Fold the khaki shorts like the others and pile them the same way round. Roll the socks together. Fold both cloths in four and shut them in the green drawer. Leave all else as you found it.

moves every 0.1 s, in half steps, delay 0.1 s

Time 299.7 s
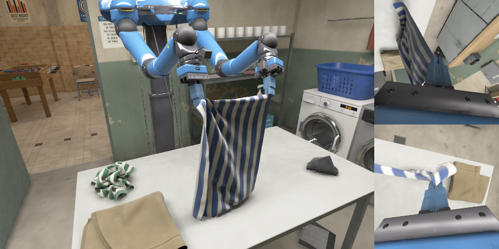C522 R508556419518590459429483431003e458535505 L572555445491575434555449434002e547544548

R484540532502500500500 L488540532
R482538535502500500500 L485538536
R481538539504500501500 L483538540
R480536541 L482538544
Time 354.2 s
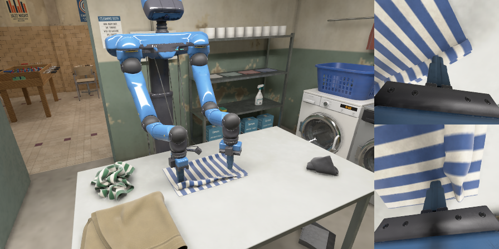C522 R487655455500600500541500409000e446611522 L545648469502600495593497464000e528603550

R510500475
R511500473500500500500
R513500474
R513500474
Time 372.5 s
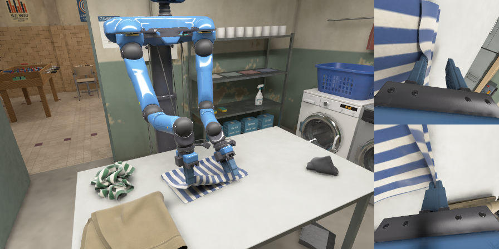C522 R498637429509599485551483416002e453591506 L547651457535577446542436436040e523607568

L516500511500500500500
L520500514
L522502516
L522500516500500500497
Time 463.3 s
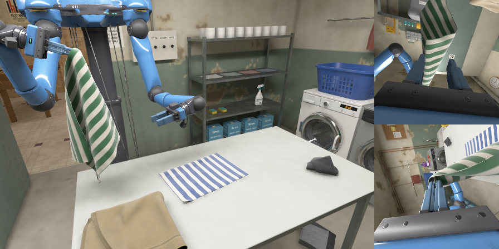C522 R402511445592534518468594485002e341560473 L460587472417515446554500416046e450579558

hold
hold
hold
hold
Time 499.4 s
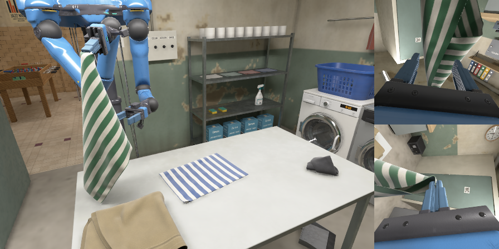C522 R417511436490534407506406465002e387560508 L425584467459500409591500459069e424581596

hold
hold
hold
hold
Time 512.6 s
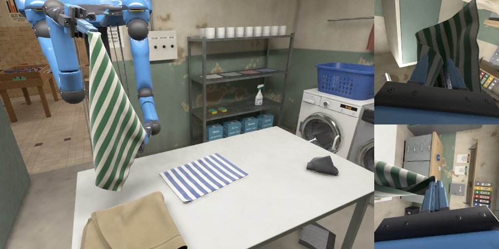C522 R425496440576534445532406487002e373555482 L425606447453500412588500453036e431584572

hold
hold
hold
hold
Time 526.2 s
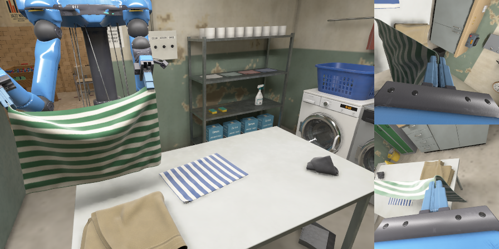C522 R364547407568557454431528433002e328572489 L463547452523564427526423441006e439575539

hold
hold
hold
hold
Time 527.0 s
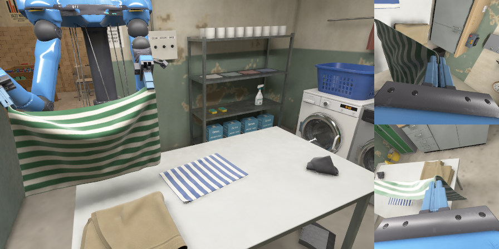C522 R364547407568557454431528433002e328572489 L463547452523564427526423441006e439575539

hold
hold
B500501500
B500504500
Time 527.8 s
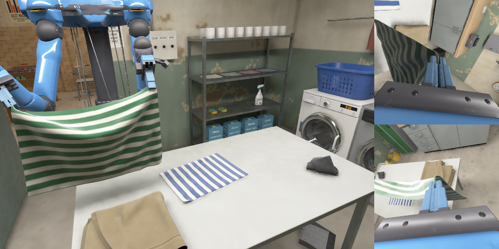C522 R366548408568557455431528433002e331572490 L465547453523564427526423441006e442575541

B497523500
B496526500
B496530500
B496533501
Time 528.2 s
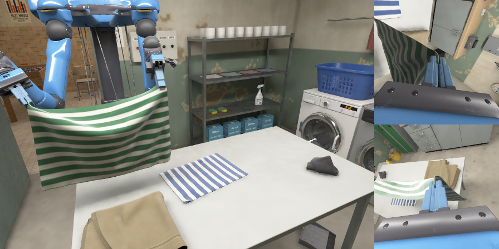C522 R376547414568557455431528433002e340572496 L474547458523564427526423441006e450575546

R502498502 B496536501
B495540500
B495543500
B495545500
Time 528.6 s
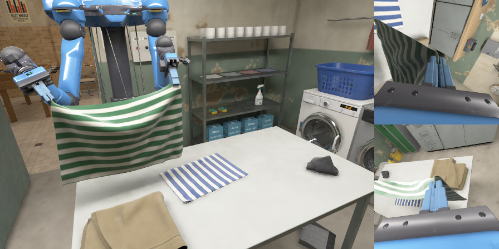C522 R389547422568557455432528433002e354572504 L488547467523564427526423441006e465575555

B494548500
B493551500
B493553501
B494554501
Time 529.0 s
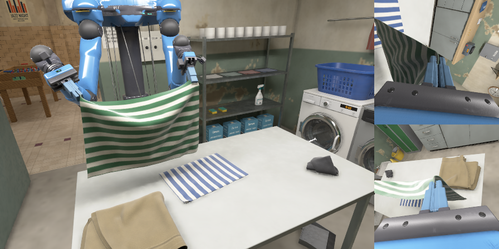C522 R408548433568557455432528433002e372572515 L507547478523564427526423441006e483575566

B493556500
B493558500
B493559500
B493560500
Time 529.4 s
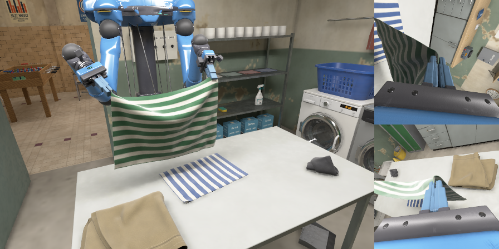C522 R430547446568557455432528433002e394572528 L529547491523564427526423441006e505575579

B492561501
B492562501
B492562500
B493562500
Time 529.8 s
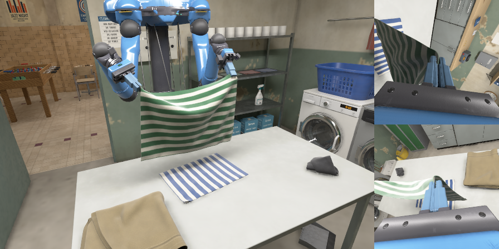C522 R454547461568557455432528432002e418572542 L553547505523564427526423441006e529575593

B493561501
B492561500
B492561500
B493560500
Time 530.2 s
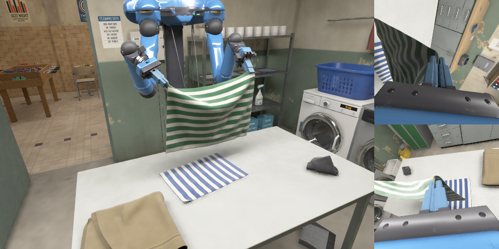C522 R479547475568558455432528432002e442572556 L577547520523564427527423441006e552575607

B493559501
B493557501
B493556500
B493554500
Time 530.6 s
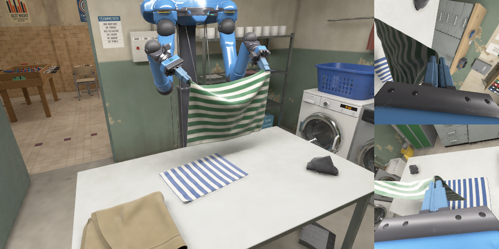C522 R502547489568557455432528432002e465572570 L600547534524564427527423442006e576575621

B494552500
B494550500
B494548500
B494545501
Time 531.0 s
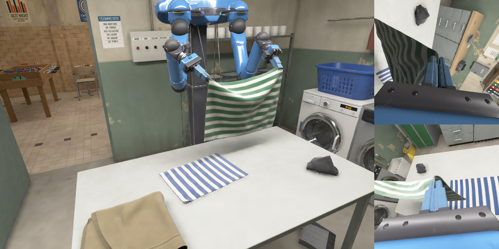C522 R522547501568557455432528432002e485572582 L621547546524564427527423442006e596575634

B495542501
B495539500
B496536500
B496533500
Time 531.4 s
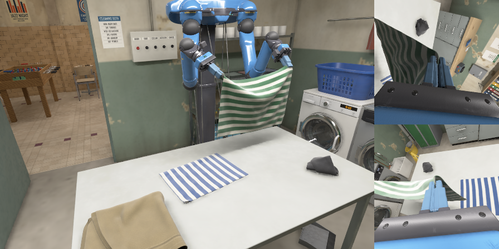C522 R539547511568558455432528432002e502572592 L638547556524564427527423442006e612575644

B496529500
B497526500
B498522500
B498519500
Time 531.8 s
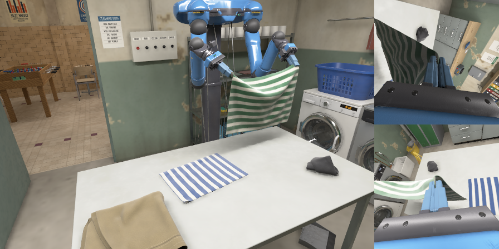C522 R551547518568558455432528432002e514572599 L649547563524564427527423442006e624575651

B498515501
B498511500
B499507500
hold
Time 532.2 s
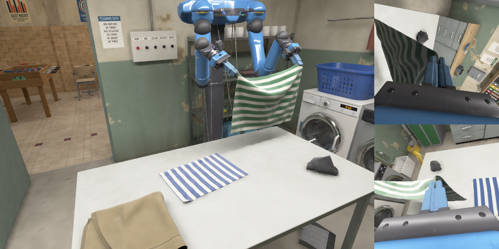C522 R557547522568558455432528432002e520572603 L655547567524564427527423442006e630575654

hold
hold
hold
hold
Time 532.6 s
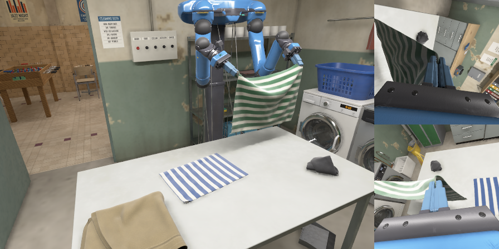C522 R557547522568557455432528432002e520572603 L655547567524564427527423442006e631575655

hold
hold
hold
R493506507500502498500 L495506507
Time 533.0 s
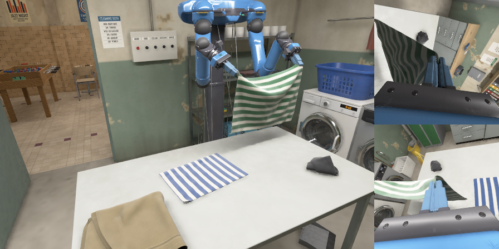C522 R557547522568557455432528432002e520572603 L656547567524564427527423442006e631575655

R487516516503502496500 L489514516
R482520523503502496500 L486520524498500500500
R479522527502504498500 L485522528
R478526531502504498500 L484526532
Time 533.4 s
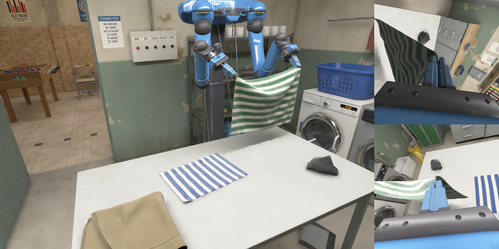C522 R555550525569557455432530433002e519574607 L654550570524564427527423442006e629577659

R478528533503502496500 L484528534498500500500
R478528533505502497500 L484530534
R476530530504504499500 L482530531
R476530530502502498500 L482530531498500498500
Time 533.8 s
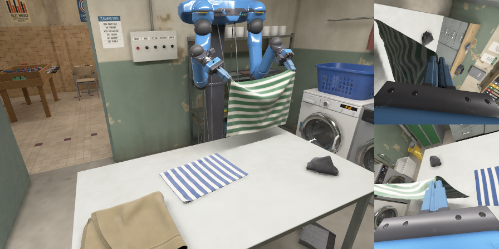C522 R550556532569556454431533436002e518578616 L650556577524563426527422443006e626581671

R476528530503502496500 L482528531
R479524527503504496500 L485524530
R484522523503504496500 L488522524500502500500
R486518520 L491520519
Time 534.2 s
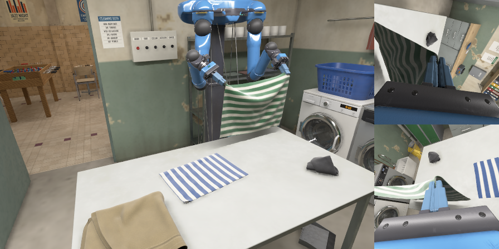C522 R545563538569556454430535438002e518581625 L646563584525562425526422444006e623583683

R489512514502502498500 L491514515498500500500
R495508507 L495506507
hold
hold
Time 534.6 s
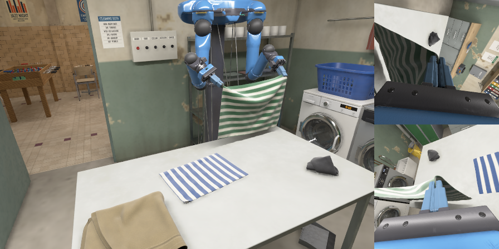C522 R542566542569555454429537440002e518582630 L644566587524561425525421444006e622584690

hold
hold
R500498500
hold
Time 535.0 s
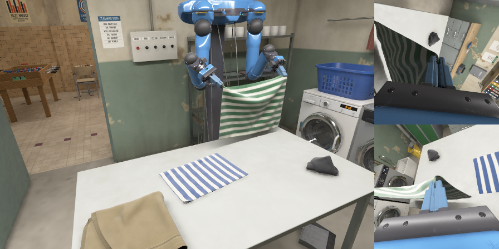C522 R542566541569555454429537440002e518582630 L644566587524561425525421444006e622584690

hold
hold
hold
hold
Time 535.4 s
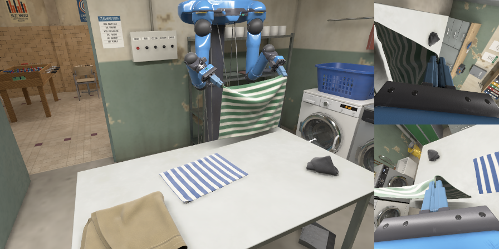C522 R542566541569555454429537440002e518582630 L644566587524561425525421444006e622584690

hold
hold
hold
hold
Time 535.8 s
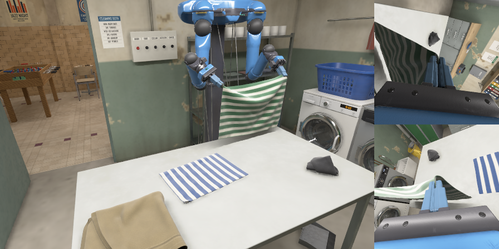C522 R542566541569555454429537440002e518582630 L644566587524561425525421444006e622584690

hold
hold
hold
hold
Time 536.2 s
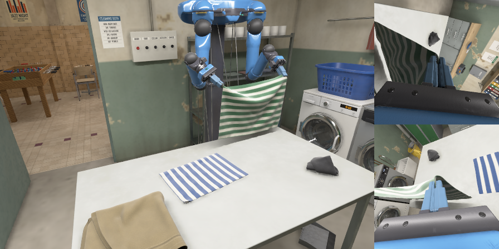C522 R542566541569555454429537440002e518582630 L644566587524561425525421444006e622584690

hold
hold
R504510489504502501500 L506510491504500501500
R508522477508502501500 L512522480506500503500
R512528470510502500500 L515528470506500503500
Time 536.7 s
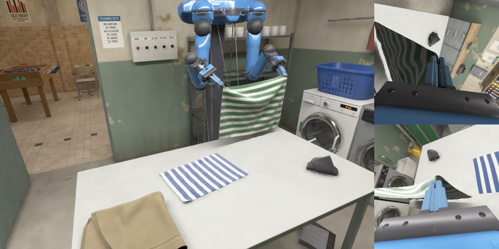C522 R543567540569556454429538441002e518582629 L645567586524562426526422443006e622584689

R514530466510504502500 L518530467508500503500
R512530466510504502500 L516530466508500503500
R512528468508502501500 L513528470506500503500
R511528472508502501500 L515528472506500503500
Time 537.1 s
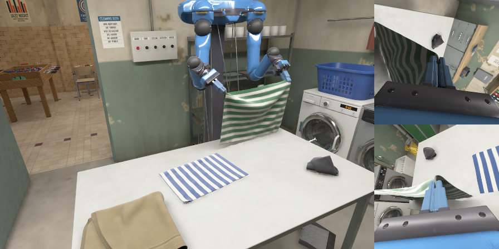C522 R546573533567560457428542445002e519581625 L648574579522567429528426439006e623583683

R513528472508502501500 L515528474506500501500
R513528472508502501500 L513528472506500501500
R513528472508502501500 L513528472506500503500
R512528470506504501500 L513528470504500503500
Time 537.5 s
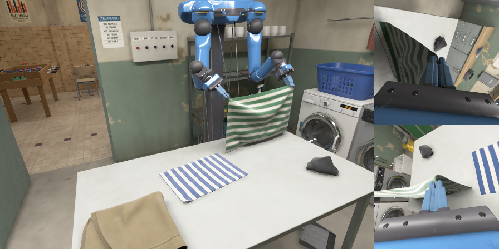C522 R548580526566563460427544448002e519579620 L652580573521570432529429435006e625582678

R511528472506504501500 L513528472504500503500
R513528472508502501500 L513526472506500503500
R513528472508502501500 L513528472506500501500
R513528472508502501500 L513528472506500501500
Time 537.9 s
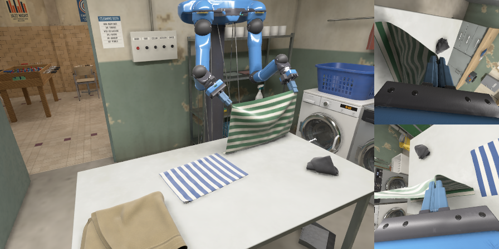C522 R551587520565566463425547452002e520578615 L655587566519573435530432433006e626581673

R513528472508502501500 L513528474506500503500
R511528472506504501500 L513528472504500503500
R512530470506504501500 L513530470504500503500
R514530468506502501500 L514530468504500503500
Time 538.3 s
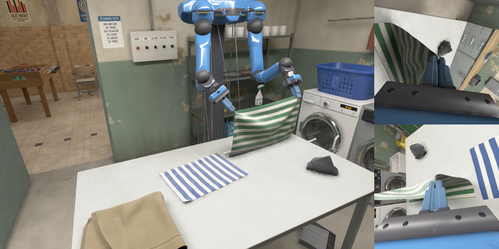C522 R554593513564569466424549457002e521575610 L658593560518576438531436430006e628580667

R516532468506502503500 L516532468504500501500
R514534466506504503500 L516534466504500501500
R515534464506504501500 L516534466504500503500
R517534464506504501500 L516534466504500503500
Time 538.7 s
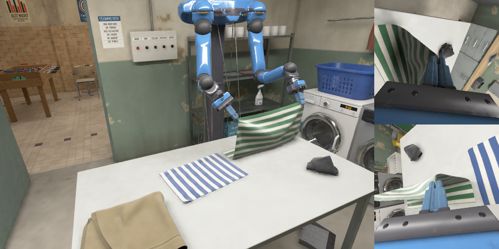C522 R558601506562571468423550460002e522572603 L661601552517579441532439428006e630578661

R516534466506504501500 L514534466504500501500
R514532466506502501500 L514532466504500501500
R514530468506502501500 L516532468504500503500
R513530470506504501500 L515530470504500503500
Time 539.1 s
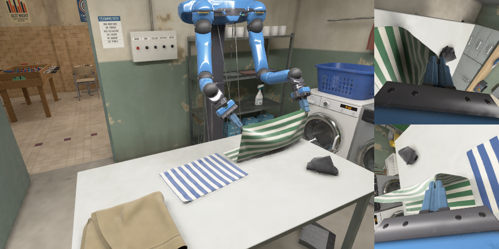C522 R561609498562573471422551464002e524567595 L665609544516581443533441426006e633574653

R511528472506504501500 L513526474504500501500
R509524475506504501500 L510522475504500501500
R508520479506502501500 L510522479504500503500
R507518483506502501500 L509518483504500503500
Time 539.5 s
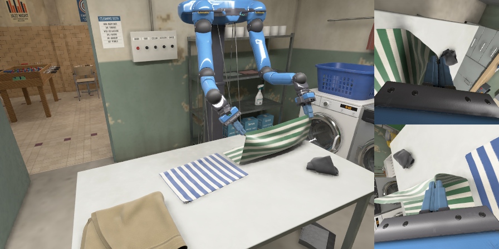C522 R564615491560575473421553469002e525560586 L668615538515583446534444424006e636570646

R506512487506504501500 L506512489504500501500
R503506494 L503504494
L500502500502500500500
hold
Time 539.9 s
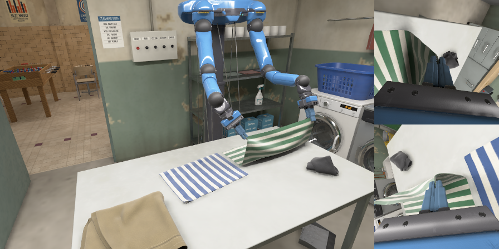C522 R565618488560576475420553472002e527554580 L669619535514584448534447423006e637567642

hold
hold
R500500500
hold
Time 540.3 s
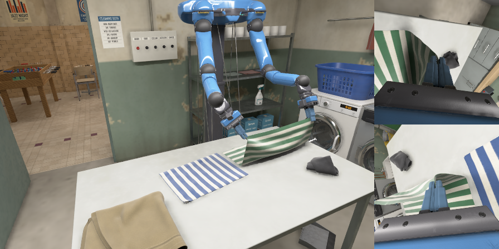C522 R565618488560576475420553472002e526554581 L669619535514585448535447422006e637566641

hold
hold
R505498493496504499500 L500498502498496500500
R513500486494508499500 L501496504496494499500
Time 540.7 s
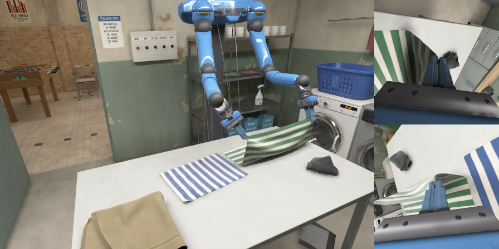C522 R565618488560576475420553472002e527554580 L669619535514585448535447422006e637567641

R517502483494510499500 L503496505496494497500
R518500479494510499500 L505498507496492497500
R518500477494510499500 L505500507494492497500
R518500477492510499500 L505498505494492497500
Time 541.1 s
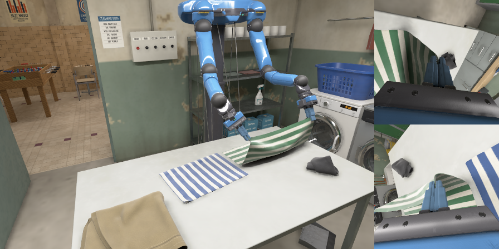C522 R569619484558574467419553475002e528553580 L670618536517583447538445426006e636568643

R515502482492510497500 L503498505496492499500
R510500488494510497500 L503498505496494499500
R505500493
L500498502
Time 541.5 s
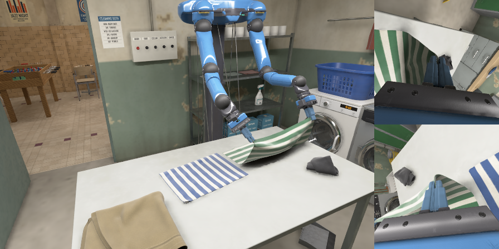C522 R572619480557572460418553479002e531552579 L671618537522581445541441430006e635570646

hold
hold
hold
R497508506500500498500 L494504509500500498500
R494518513503500496500 L490508521
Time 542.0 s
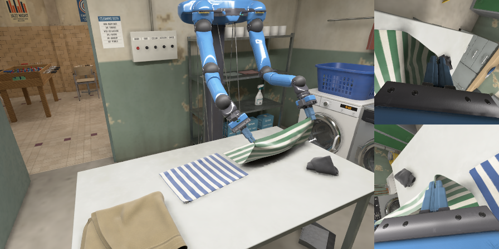C522 R572619480557572459418553479002e531552579 L671618537522581445541441430006e635570646

R491524519505502497500 L487510528498500500500
R488522520505500497500 L485512530496500499500
R486516522503500496500 L485512530
R486510524503500496500 L485510528
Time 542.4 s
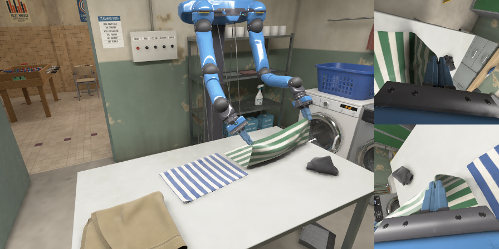C522 R571624483558571461419556480002e529553580 L668620542522580444541440431006e633574652

R485508528504498499500 L485508526498500498500
R485504530502498498500 L488510524
R485504530502498498500 L488512524
R483506529502498498500 L486510524498500500500
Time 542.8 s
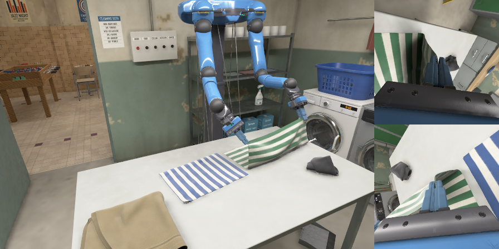C522 R567626489560571463420557481002e527560587 L665623548523579443540439432006e630577659

R483508527504498499500 L486512524
R485512528505498497500 L488516524
R486512524505498497500 L488518522498500500500
R486516524 L486520522
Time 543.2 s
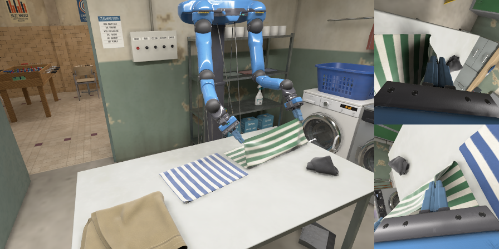C522 R564628495561571466421559481002e525565592 L662625553524578442540438432006e628579665

R486516524505500497500 L486520522498500498500
R487518526507502495500 L486522524
R488520524507504495500 L486524522498500500500
R486522524505504495500 L488526522
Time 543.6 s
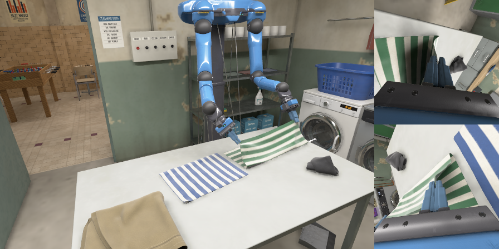C522 R561632500563571468423562484002e523567596 L659630558524577442539437433006e626581670

R488520520505506493500 L491524519498500500500
R493514515507506493500 L491518515498500498495
R496508509 L495508507
hold
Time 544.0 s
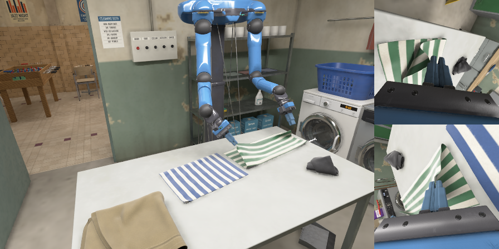C522 R558636505565569469425566490002e522569599 L656635562525576440539436434004e625582675

L500500500
hold
hold
hold
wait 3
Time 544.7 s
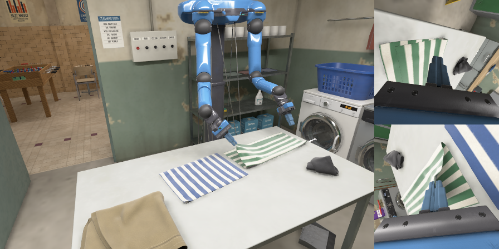C522 R558636505565569469425566490002e522569599 L656636563525576440539436434000e625582675

R497508506505504497500 L496506501509500504500
R492516513510508492500 L493514503519498509500
R487522516512510490500 L491518503523498510500
R487526518512510492500 L489520504523498510500
